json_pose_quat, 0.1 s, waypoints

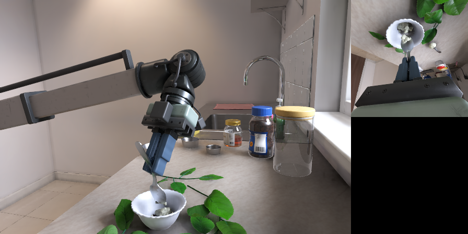R 1046 -110 119, -17 -58 -80, 96 -27 -1, 8. Camera 1212 -513 288, -29 94 -17, 96 28 -4
{"arm": {"position": [1.046, -0.110, 0.119], "rotation": [0.189, 0.756, 0.573, -0.255], "gripper": 0.008}}

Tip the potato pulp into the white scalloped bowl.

{"arm": {"position": [1.051, -0.091, 0.119], "rotation": [0.262, 0.718, 0.542, -0.349], "gripper": 0.000}}
